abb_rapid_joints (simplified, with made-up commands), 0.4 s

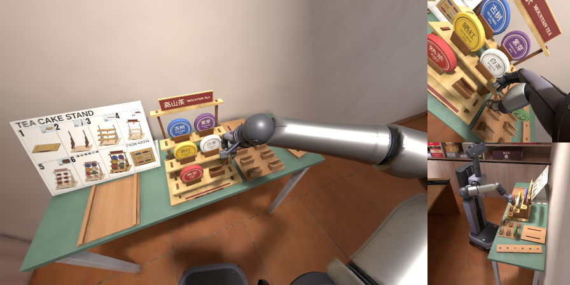R joints 140 53 54 125 -92 -57 55, 455 -91 177, -1 0 -100, 96 28 -1, 27, tips 12 19 105, 20 59 105, 5 60 105, -8 34 55. Torso joints 683. Base. Head -5 45. Camera 131 -9 558, 70 -6 -71, -9 -100 0
MoveAbsJ [140.2,53.2,54.4,125.0,-92.3,-56.7,55.4], v10, fine, tool0;
g_MoveTo 27.4;
Set_thumb [12.3,19.4,104.6];
Set_index [20.4,59.0,105.1];
Set_middle [5.4,59.8,105.4];
Set_ring [-8.4,33.7,54.7];
Set_torso [682.9];
Set_base [0.0,0.0,0.0];
Set_head [-5.1,45.0];

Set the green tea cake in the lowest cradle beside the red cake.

MoveAbsJ [136.8,62.2,48.4,112.4,-90.5,-52.1,33.4], v300, fine, tool0;
g_MoveTo 27.3;
Set_thumb [12.4,19.2,104.7];
Set_middle [5.4,59.9,105.3];
Set_ring [-8.4,33.9,55.2];
